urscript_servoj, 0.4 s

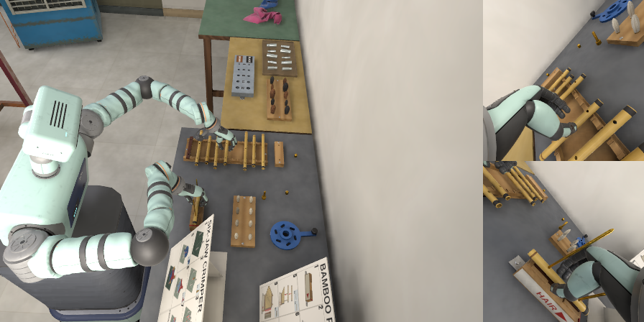R joints 115 31 -90 109 92 -106 144, 499 42 63, 6 -4 -100, 100 -5 6, 18, tips 12 25 104, 18 55 105, 3 55 105. L joints 63 75 -41 105 83 -79 65, 605 303 58, 0 0 -100, -100 6 0, 19, tips 13 -24 104, 18 -55 105, 3 -55 105. Torso joints 139. Base. Camera 594 -561 1063, 6 62 -78, 100 -3 5
servoj([2.0041, 0.5342, -1.5642, 1.9095, 1.5995, -1.8477, 2.5129]) # right
rq_move(199) # right
set_thumb([0.012, 0.025, 0.104]) # right
set_index([0.018, 0.055, 0.105]) # right
set_middle([0.003, 0.055, 0.105]) # right
servoj([1.1034, 1.3138, -0.7205, 1.8313, 1.4463, -1.3745, 1.1387]) # left
rq_move(196) # left
set_thumb([0.013, -0.024, 0.104]) # left
set_index([0.018, -0.055, 0.105]) # left
set_middle([0.003, -0.055, 0.105]) # left
set_torso([0.139])
set_base([0.000, 0.000, 0.0000])

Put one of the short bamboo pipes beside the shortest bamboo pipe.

servoj([2.1355, 0.5966, -1.4927, 1.9054, 1.7743, -1.8791, 2.4485]) # right
rq_move(194) # right
set_thumb([0.012, 0.024, 0.104]) # right
servoj([1.0507, 1.2837, -0.7309, 1.8144, 1.3758, -1.3103, 1.1070]) # left
set_index([0.018, -0.054, 0.105]) # left
